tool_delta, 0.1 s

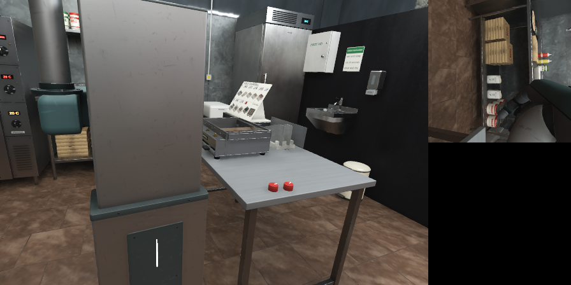R -323 220 1445, 41 79 46, -75 0 66, 45, tips 15 6 124, 15 88 126, 6 44 74. Base. Camera 1205, 2 29 96, 100 -6 0

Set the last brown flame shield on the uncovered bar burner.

R500500502500500500499t500500500i500500500m500500500 B551499469
